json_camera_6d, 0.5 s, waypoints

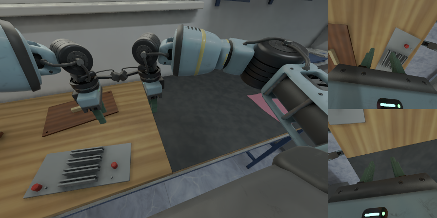R -45 -16 473, 0 71 70, -31 -67 68, 45. L -223 22 434, -1 71 70, 32 67 -67, 45. Base. Head -18 45. Camera 486, 0 -71 -71
{"right": {"position": [-0.045, -0.016, 0.473], "rotation": [-0.950, 0.219, -0.222, -0.312, -0.667, 0.677], "gripper": 0.045}, "left": {"position": [-0.223, 0.022, 0.434], "rotation": [0.949, -0.217, 0.230, 0.316, 0.669, -0.673], "gripper": 0.045}, "base": [0.000, 0.000, 0.000], "head": [-0.315, 0.788]}

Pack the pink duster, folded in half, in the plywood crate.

{"right": {"position": [-0.046, -0.016, 0.473], "rotation": [-0.950, 0.220, -0.221, -0.312, -0.666, 0.677], "gripper": 0.045}, "left": {"position": [-0.224, 0.022, 0.434], "rotation": [0.949, -0.217, 0.229, 0.316, 0.669, -0.673], "gripper": 0.045}, "base": [-0.001, -0.024, 0.000], "head": [-0.315, 0.788]}
